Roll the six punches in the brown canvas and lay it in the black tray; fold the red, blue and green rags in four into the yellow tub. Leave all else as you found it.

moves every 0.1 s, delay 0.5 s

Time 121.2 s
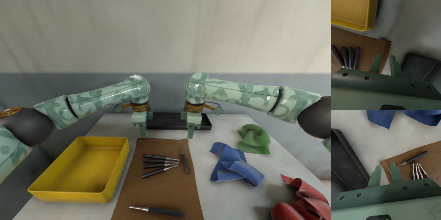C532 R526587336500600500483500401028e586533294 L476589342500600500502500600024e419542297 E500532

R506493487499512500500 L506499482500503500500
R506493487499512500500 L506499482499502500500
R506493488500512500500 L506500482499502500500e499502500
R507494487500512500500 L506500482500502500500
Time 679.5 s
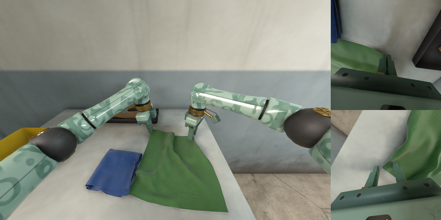C532 R532600346496600494443493418038e583542296 L483594350517599499510499599002e427558298 E500532

R499502497500500500496
R498501496
R498501497500500500496
R498502497
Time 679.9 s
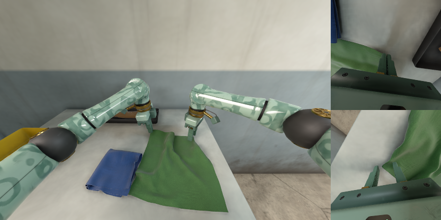C532 R532601346496600494443493418038e583543296 L483594350517599499510499599002e427558298 E500532

R499501497500500500494
R499501497
R499502498500500500497
R499502497
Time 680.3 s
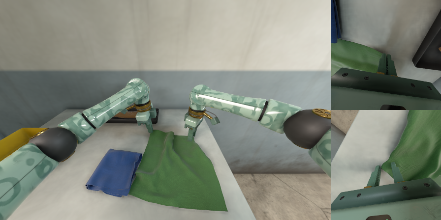C532 R531601346496600495443493418030e584543296 L483594350517599499510499599002e427558298 E500532

R499501497500500500494
R498501497
R498502497499500500497
R498502497
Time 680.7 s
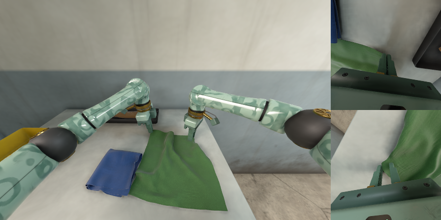C532 R531601345496600495443493418021e584543296 L483594350517599499510499599002e427558298 E500532

R498501497500500500497
R498501497
R499502497
R499502497
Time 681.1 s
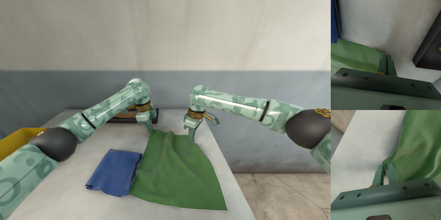C532 R530601344496600495443493418013e584543296 L483594350517599499510499599002e427558298 E500532

hold
R499501498
hold
R499502499
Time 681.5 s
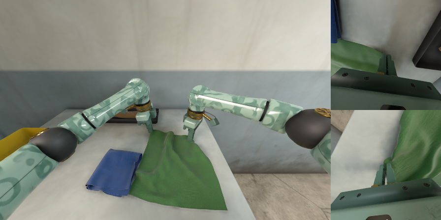C532 R529601343496600495443493418007e584543296 L483594350517599499510499599002e427558298 E500532

hold
hold
hold
hold
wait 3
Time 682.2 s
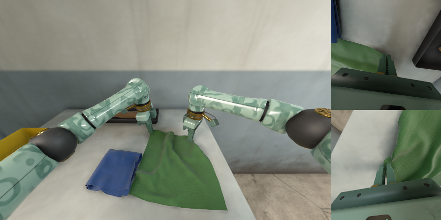C532 R529601343496600494443493418007e584542296 L483594350517599499510499599002e427558298 E500532

R500500499
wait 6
R499500499500500500504
R499499499500500500495
R500499499500500500495
hold
hold
hold
hold
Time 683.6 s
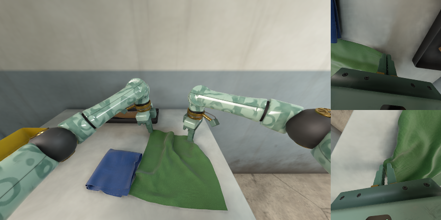C532 R529601343496600494443493418011e584542296 L483594350517599499510499599002e427558298 E500532

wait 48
R501498500501499500500 L500499499501500499500
R502495500501498500500 L500498500
R504492500502496501500 L499497500501501500500
R506490500502495501500 L500496501
R508489501503494501500 L500497501501501500500
R508488501503494502500 L500496501502501500500
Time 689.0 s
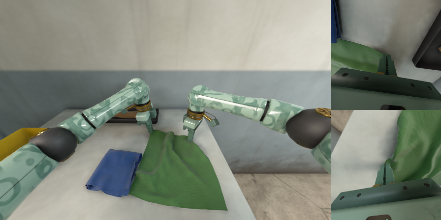C532 R529601342496600494443493418002e584542296 L483594350517599499510499599002e427558298 E500532

R509489501503493502500 L500496501
R509491501503493502500 L500496502502500500500
R509493501503493502500 L500496502502501500500
R509495501503493502500 L500496501502501499500
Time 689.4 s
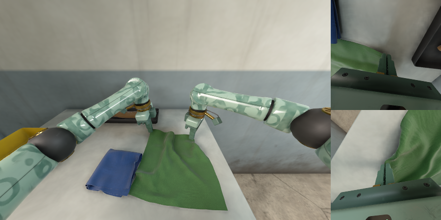C532 R531598343495600497447494415002e587541295 L483593351517599500511498599002e427558298 E500532

R510496501503493502500 L500495501502501499500
R509496500503493503500 L500496501
R509497500502493503500 L501496501502501500500
R509497501502493502500 L501497501
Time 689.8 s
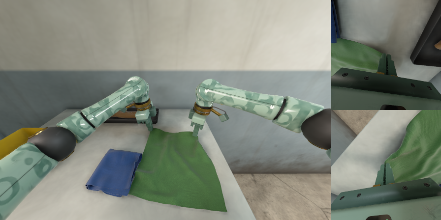C532 R535594344492600501456497410002e591541293 L483592352517598503512495599002e427557298 E500532

R510496501503493502500 L500497502501500499500
R509496500503493502500 L500497502501500499500
R510496500503493502500 L500498501502500499500
R510497500502493502500 L499498501502500499500
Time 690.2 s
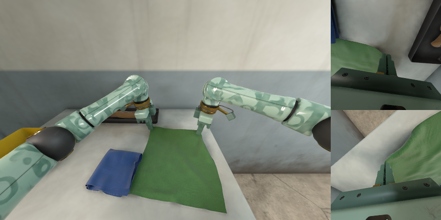C532 R539592344488599504466500406002e596542291 L483590352518598505513493599002e427557298 E500532

R510497500502494502500 L498498502501500499500
R509497500502495502500 L497498502501500499500
R507498500502496501495 L498499501
R505499500
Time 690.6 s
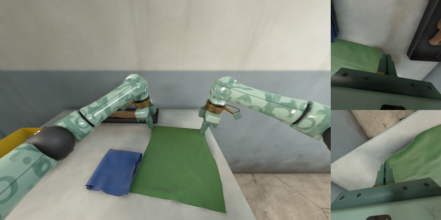C532 R542590345484599506476502403002e600543288 L483589353519598506514491599002e427557298 E500532

R503499500500499500500
hold
hold
hold
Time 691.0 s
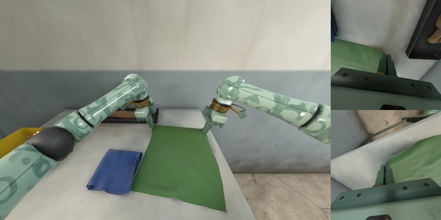C532 R546589345480598508485505401002e604545286 L483589354522597508514489598002e426557297 E500532

hold
hold
R502498497500501499500 L498497498501500501500
R502495494501501499500 L499494496
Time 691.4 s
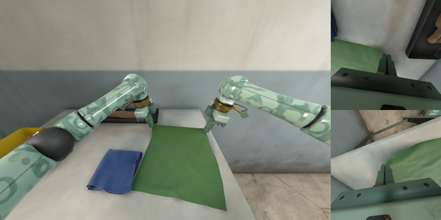C532 R547589345478597508488506401001e605545285 L483589354522597508514488598002e426557297 E500532

R502490491502501498500 L500490493
R503487488503502498500 L501486491501501500500
R503484485503502498500 L501483488
R503483483503502498500 L502481486501501500500
R502483481502502498500 L501482484
R501484480502502499500 L500484483501501501500
R499486479 L498486481
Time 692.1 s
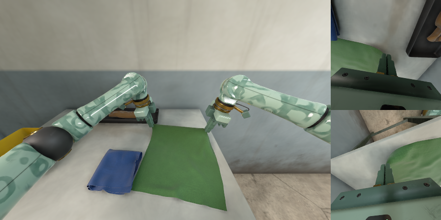C532 R547587343479597510487507401001e606544284 L484586352522597509514488598002e425557297 E500532

R498488478501501499500 L497487479500501500500
R497489477500501499500 L496488478
R496490476 L496490478
R497491479 L496492480
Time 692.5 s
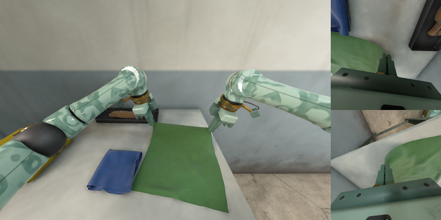C532 R548580337482597515484512402001e611540281 L485579347523597510515486598002e422553297 E500532

R498492482 L496492482
R498494486 L497494486
R498496490 L498496491
R499497495 L499498496
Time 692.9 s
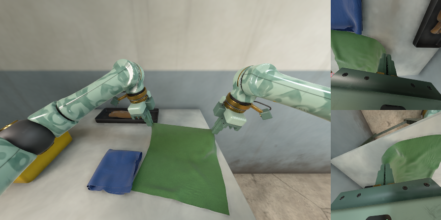C532 R547575328482597518483515403001e614537277 L484574339523597511517485597002e416550296 E500532

L499499498
hold
R501500499
hold
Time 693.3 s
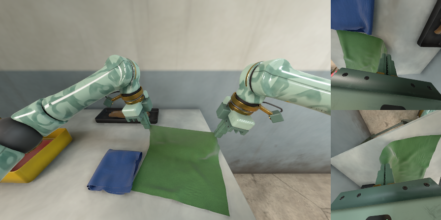C532 R545572320483597517483514402001e616534275 L483571331523597511517485597002e412547295 E500532

hold
L500499500
R501499500 L501499501 B499501500
R503499501 L502499502 B498502500
R504499502 L503499502 B497504500
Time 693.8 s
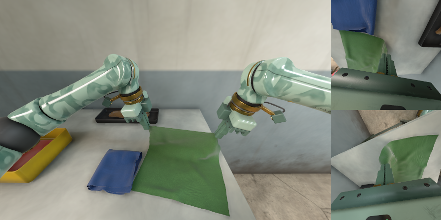C532 R545571319483597517483514402001e616534275 L483571330522597511517485598002e411547294 E500532

R506499504 L505499503 B496505500
R507499505 L506500505 B495506500
R509499505 L508499506 B494507501
R510500506 L509499507 B492509501
R510499507 L509499507 B492510500
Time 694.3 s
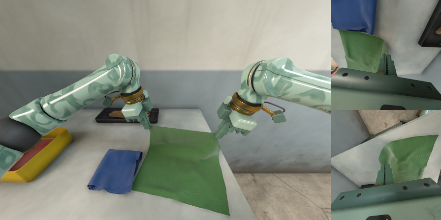C532 R546571319483597517483514402001e616534274 L483571331522597510517486598002e412546295 E500532

R511499508 L510500507 B491510500
R513500509 L512500509e516503504 B490511501
R513500508 L513499509 B490512501
R513499509 L512499510 B490512500
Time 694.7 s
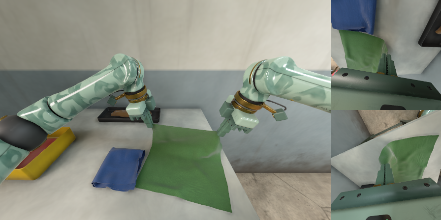C532 R549571322483597517483514402001e617534274 L486571333522597510517486598002e415546296 E500532

R513499510 L512499511 B489513500
R514499509 L513499510 B489513501
R513499509 L513499509 B490512501
R514499510500501500500 L513499510 B490512501
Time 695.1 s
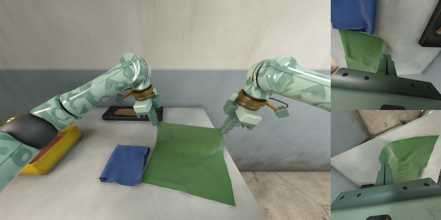C532 R553571325482597517483514402001e618536273 L491571337522597510517486598002e421546297 E500532

R514500509 L513500510 B490512500
R512499508 L511499509 B490512500
R511499507 L510499508 B491511501
R511499507 L510499508 B492510501
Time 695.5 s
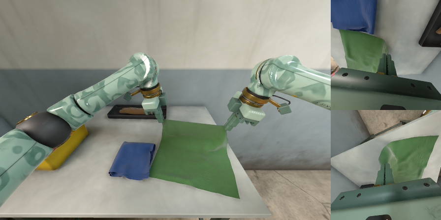C532 R559571330482597517483514402001e619537272 L497571341522597510517486598002e429546299 E500532

R510500507 L509500508 B492508500
R509499506 L508499506501501500500 B493507500
R508499504 L507498504 B495507500
R506499503 L504499504 B496506500
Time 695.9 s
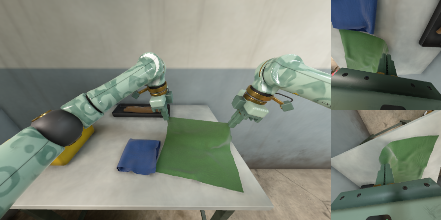C532 R564571334482597517482513402001e620537271 L502571345522597510517486598002e436545300 E500532

R504500503 L503500504 B496504500
R503499501
L501499500
hold
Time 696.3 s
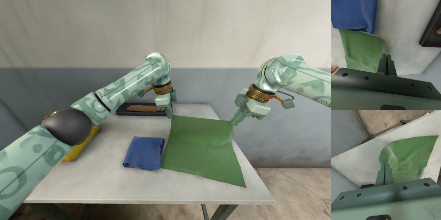C532 R568571337482597517482513402001e619538272 L506571349523597510517486597002e442544300 E500532

hold
hold
hold
hold
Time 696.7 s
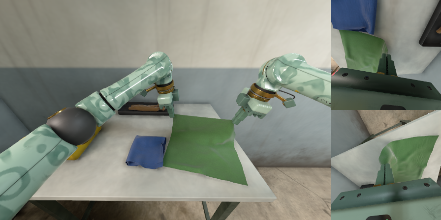C532 R570571338482597517482514403001e620538272 L508571350523597510518485597002e445544300 E500532

L500499499
L500499499
hold
R499500496 L499500497
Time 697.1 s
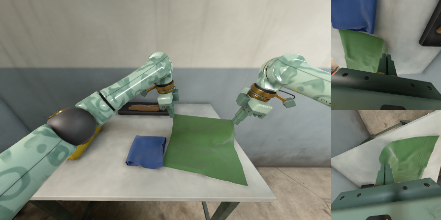C532 R570571338482597517482514403001e620538272 L508571350523597510518485597002e445544299 E500532

R499501492 L498501493500501500500
R498502487500501500500 L498503488
R497503483 L498504484500501500500
R497504479500501500500 L497505480499502500500
R497505475500502500500 L497505477499502500500
R496506474500502500500 L497506476
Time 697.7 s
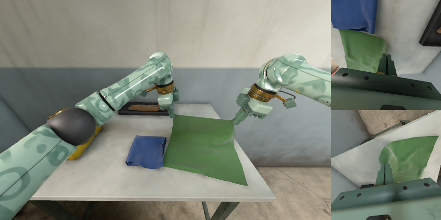C532 R570572337482597517482514403001e620538271 L508571349523597510518485597002e445544299 E500532

R496506475 L497507476499502500500
R496507476499501500500 L497509478
R496509477 L497511479
R496511478500501500500 L497512480
